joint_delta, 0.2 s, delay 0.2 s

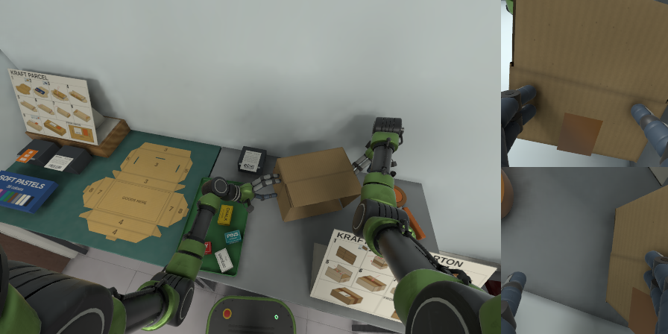R joints 19 39 61 -16 -85 -141, 643 -419 147, -22 25 -94, -47 82 33, 126, tips 0 -75 145, 12 74 147, -12 74 147. L joints -10 5 85 48 -71 -73, 545 -68 157, 26 -97 2, -1 -2 -100, 105, tips 0 61 145, 12 -61 147, -12 -62 146. Torso joints 691. Base. Camera 108 3 888, 59 3 -81, 6 -100 0

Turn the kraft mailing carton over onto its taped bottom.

R497503485540564503500t500500500i500500500m500526484 L488506499526422805499t500501501i500501500m500502501 B500500500
